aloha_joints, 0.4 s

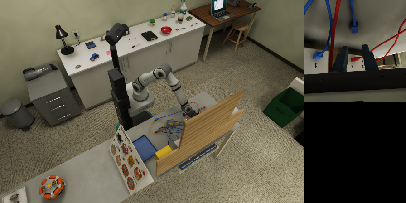R joints 68 35 111 -62 -17 46, 352 -574 68, 48 -50 -72, 73 68 1, 28. Torso joints 420. Base. Camera -477 -1093 1481, 33 53 -78, 85 -53 -1
[1.189, 0.611, 1.942, -1.084, -0.293, 0.796, 0.25, 0.420, 0.000, 0.000, 0.000]

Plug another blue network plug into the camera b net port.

[1.179, 0.709, 1.918, -0.878, -0.329, 0.589, 0.25, 0.420, 0.000, 0.000, 0.000]
